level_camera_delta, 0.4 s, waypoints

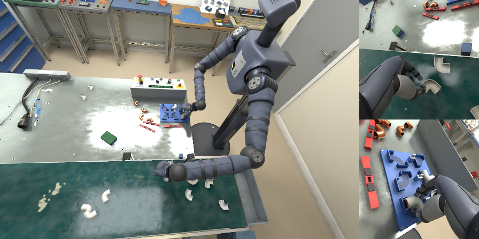R 156 971 701, 0 100 -3, -75 2 66, 21, tips 15 27 124, 24 63 125, 7 63 125, -10 40 63, -21 40 57. L 38 820 200, 15 97 -17, 72 -22 -66, 4, tips 15 -33 124, 16 -60 126, 7 -44 74, -10 -40 66, -21 -39 59. Base. Camera 1011, 11 83 55, 99 -13 0

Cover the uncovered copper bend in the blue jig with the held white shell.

R501504499500500500499t500500500m500500500r500500500l500500500 L500500500t500500500i499500500m500500500r500500500l500500500 B500500500
